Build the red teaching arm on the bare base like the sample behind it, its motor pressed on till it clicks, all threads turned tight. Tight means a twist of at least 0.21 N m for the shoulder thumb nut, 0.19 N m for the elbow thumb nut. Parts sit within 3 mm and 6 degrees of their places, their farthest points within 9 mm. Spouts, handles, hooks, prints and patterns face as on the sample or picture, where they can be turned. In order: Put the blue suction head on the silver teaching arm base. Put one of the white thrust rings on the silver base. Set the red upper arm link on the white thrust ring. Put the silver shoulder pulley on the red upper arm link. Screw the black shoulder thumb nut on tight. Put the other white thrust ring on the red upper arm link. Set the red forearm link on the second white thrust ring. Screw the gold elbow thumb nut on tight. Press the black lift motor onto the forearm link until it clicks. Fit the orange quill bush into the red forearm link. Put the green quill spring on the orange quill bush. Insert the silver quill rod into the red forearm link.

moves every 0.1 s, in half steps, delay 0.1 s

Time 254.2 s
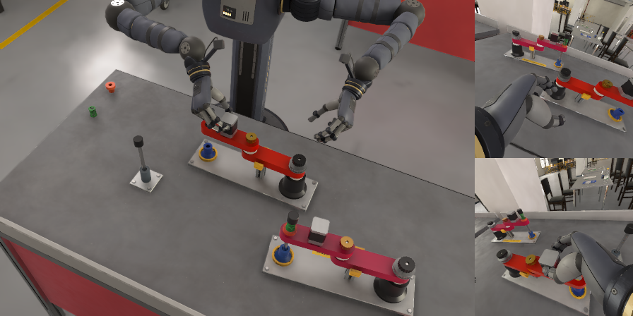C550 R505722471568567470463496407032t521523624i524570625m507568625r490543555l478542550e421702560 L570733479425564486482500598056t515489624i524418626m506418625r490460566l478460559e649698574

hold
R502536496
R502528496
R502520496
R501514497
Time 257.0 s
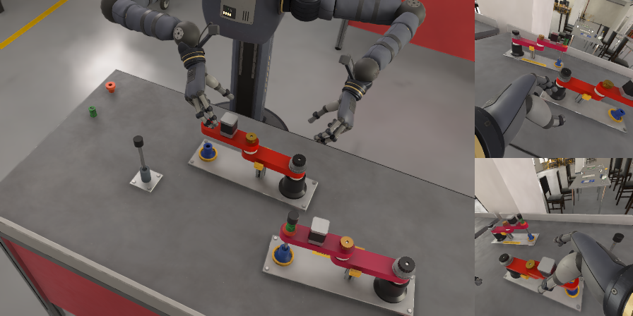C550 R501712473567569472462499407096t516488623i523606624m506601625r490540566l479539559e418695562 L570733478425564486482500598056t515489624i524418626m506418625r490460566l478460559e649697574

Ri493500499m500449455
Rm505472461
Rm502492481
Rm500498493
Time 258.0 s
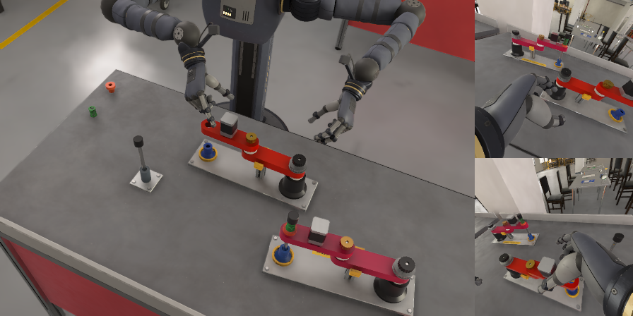C550 R501712473567569472462499407072t516488623i515606623m506543575r490540566l479539559e419695562 L570733478425564486482500598056t515489624i524418626m506418625r490460566l478460559e649697574

R485486510500504500500t500509501i500483502
R465478527500506500500t499513501i500482502
R445474543499508498500t499515501i500486501
R429478556499508498500t500513500i500490500e435486554
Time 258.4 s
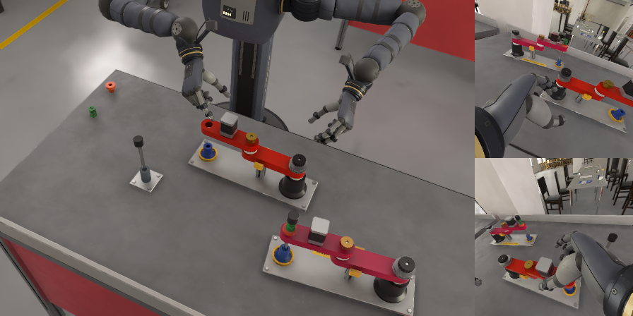C550 R496709476566569470459499409053t515499624i515589626m506543575r490540566l479539559e412694566 L570733478425564487482500598056t515489624i524418626m506418625r490460566l478460559e649697574

R419484563500510500500t500512500i500496500
R417490567500510500500t500506500i500496500
R420494567500508500500t500504500
R420500567502508499500t500508499i500490499m500500499
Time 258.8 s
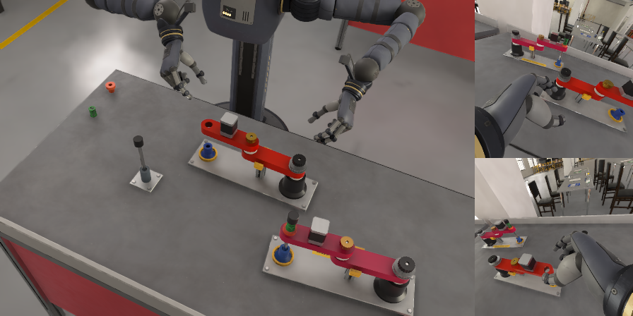C550 R481706488564568464453499412037t515511624i515582626m506543575r490540566l479539559e401692577 L570733478425564487482500598056t515489624i524418626m506418625r490460566l478460559e649697574

R417504567502508499500t500501500i500499500e444504587
R417508567500508500500t500499500
R418510568500508500500t500498500
R420512567502508499500m500500501
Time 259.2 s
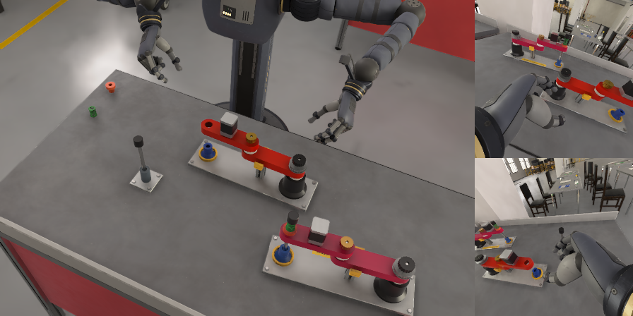C550 R460707505562568460446499416033t515513624i515579626m506543574r490540566l479539559e386695602 L570733478425564487482500598056t515489624i524418626m506418625r490460566l478460559e649697574

R419514565502508499500
R421520566500508500500
R421522566500508500500
R421526566500508500500
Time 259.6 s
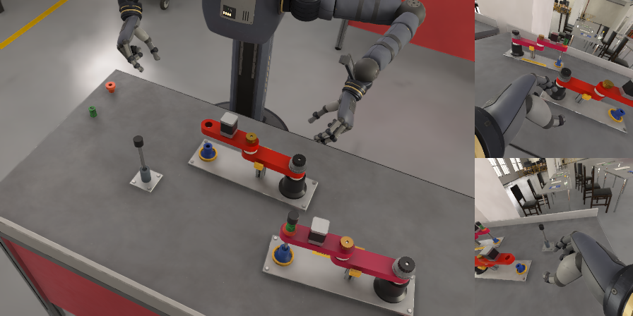C550 R442711519559567456441499420033t515514624i515580626m506543575r490540566l479539559e380699626 L570733478425564487482500598056t515489624i524418626m506418625r490460566l478460559e649697574

R422530563500508500500
R424538562502508499500
R425542561502508499500
R429550559500510500500
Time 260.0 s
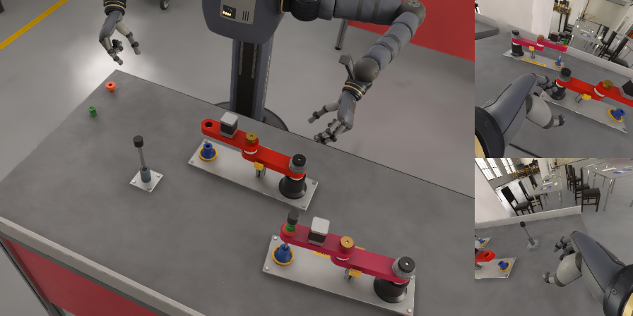C550 R425718533556567452435500424033t515514624i515580626m506543575r490540566l479539559e383700652 L570733478425564487482500598056t515489624i524418626m506418625r490460566l478460559e649697574

R431556555500510500500
R436564552500508500500e529498577
R441574546500508500500e527500559
R452584536500510500500
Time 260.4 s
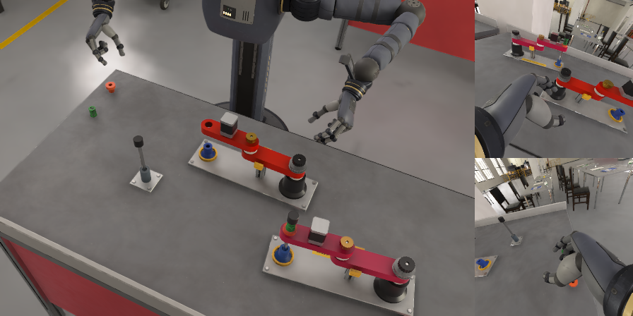C550 R412729544554567449431500428033t515514624i515580626m506543575r490540566l479539559e388699666 L570733478425564486482500598056t515489624i524418626m506418625r490460566l478460559e649697574

R464590529500510500500
R476588518500508500500
R488576508500508500500
R498556504
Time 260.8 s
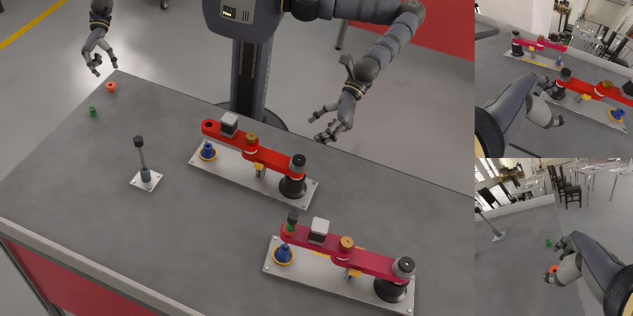C550 R403748550550567445426499432033t515514624i515580626m506543575r490540566l479539559e391699671 L570733478425564486482500598056t515489624i524418626m506418625r490460566l478460559e649697574

R500536500501504502500
R502518499
hold
R500500500
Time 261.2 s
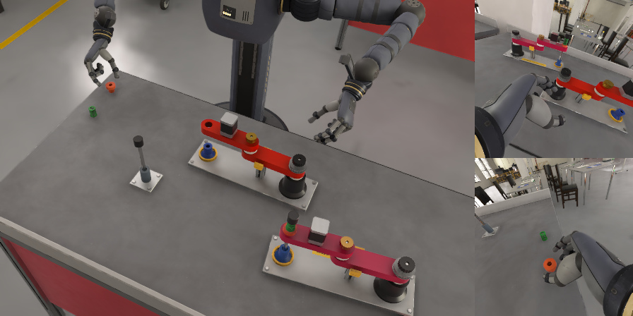C550 R403757550548567443424499435033t515514624i515580626m506543575r490540566l479539559e390701669 L570733478425564486482500598056t515489624i524418626m506418625r490460566l478460559e649697574

hold
R500502500t500504501i500496500
R503510498t500505501i500495500
R507518493501500497500t500505500i500495500
R507518493t500505500i500494500
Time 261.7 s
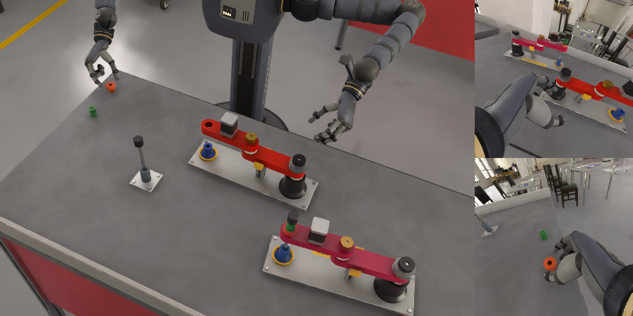C550 R404759550548567443424500435028t515517625i515576626m506543575r490540566l479539559e389701669 L570733478425564486482500598056t515489624i524418626m506418625r490460566l478460559e649697574

R504516495t500505500i500494500
R503510498t500504500i500494500
Rt500505500i500494500
R500502500t500505500i500494500
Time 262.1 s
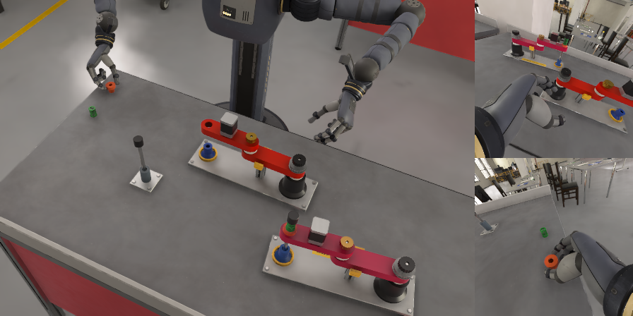C550 R405761549549567444424500435019t515523625i515569626m506543575r490540566l479539559e388702667 L570733478425564486482500598056t515489624i524418626m506418625r490460566l478460559e649697574

Rt500501499i500498499
Rt500511497i501488497m500500498r500500499l500500499
Rt501522494i503479493m500500497r500500497l500500497
Rt502529490i504472489m500500497
Rm500500497r500500497l501501497
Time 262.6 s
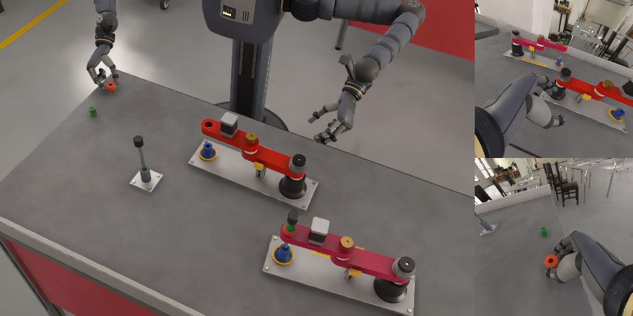C550 R404762549549567444424500435015t515525624i515566625m507543572r490540563l479539557e388702666 L570733478425564486482500598056t515489624i524418626m506418625r490460566l478460559e649697574

Rt503529490m500500497r500500497
Ri505472489m500500497l501501498
R500496500m500500497r500500497l500500498
R502478499
R505456497500498500500m500500497r500501497l500500498
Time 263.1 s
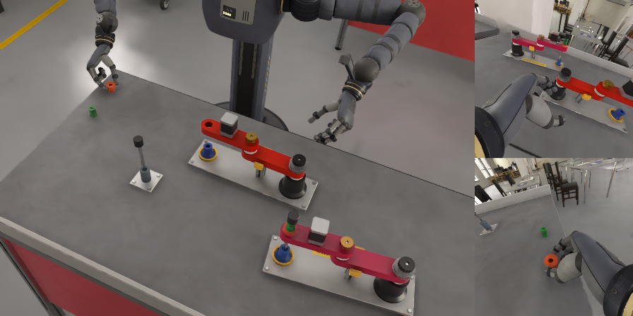C550 R404761549549567444424501435015t514526624i520566626m507544568r490540559l479540554e388702667 L570733478425564486482500598056t515489624i524418626m506418625r490460566l478460559e649697574

R516434487
R526418478500496500500t507528491m500500497l500501498
R542414465500494500500r499501499
R554420455
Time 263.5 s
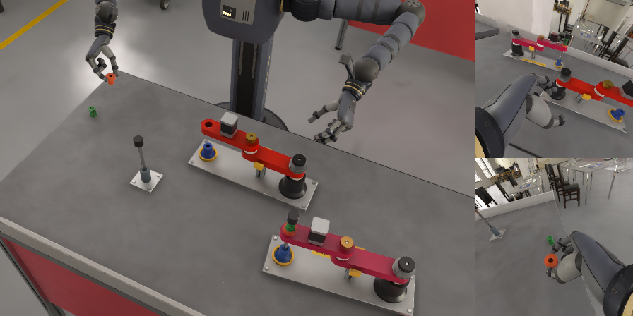C550 R408748546550567444425500434014t513526624i521566626m507544565r490541557l479540552e388700667 L570733478425564486482500598056t515489624i524418626m506418625r490460566l478460559e649697574

R565428446500496500500t507528490m500501499r499501499l500501499
R571438441500496500500
R575448439499496498500
R578456437499496498500e480488389 Le498500501
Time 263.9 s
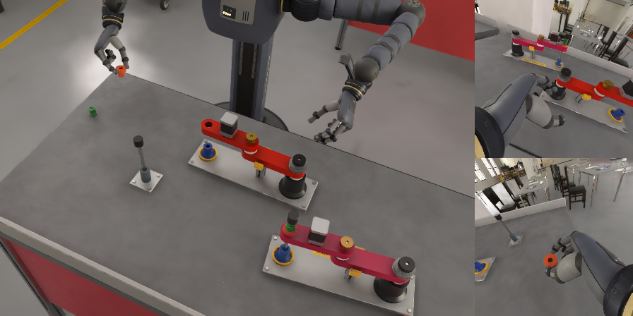C550 R421732535551567446427501431015t515526624i521566626m507544563r490542556l478542551e383701653 L570733478425564486482500598056t515489624i524418626m506418625r490460566l478460559e649697574

R579462434498496501500e489480381
R582468432498496501500t506528490m500501499r500501500
R582476432500496500500
R582478432500496500500
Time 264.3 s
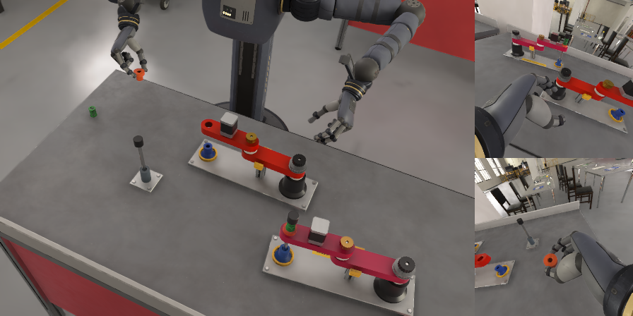C550 R441723519553567448430500429016t517525624i520566626m507545563r490543556l478542551e381697620 L570733478425564486482500598056t515489624i524418626m506418625r490460566l478460559e649697574

R585482432499496498500e531484379
R585486432499496498500e540482385
R585488432e549486389
R585492432500496500500e555490397
